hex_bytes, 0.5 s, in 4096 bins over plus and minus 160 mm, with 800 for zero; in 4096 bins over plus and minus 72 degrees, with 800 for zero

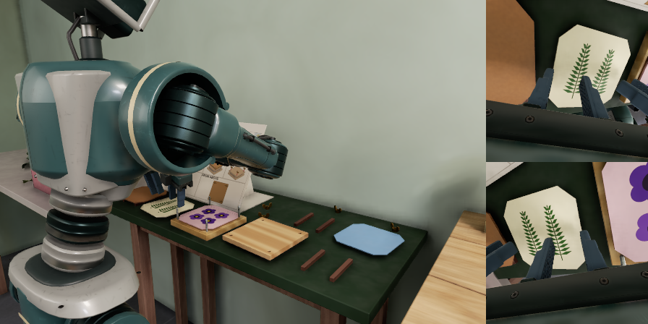R -215 381 1035, -9 94 31, 66 30 -69, 37. L -299 381 1125, 30 95 -11, 66 -30 -69, 38. Base. Camera 434, 0 25 97, 100 2 0

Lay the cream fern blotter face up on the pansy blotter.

7E08588D9800800800A967D37BA8DD800800800A80800800800
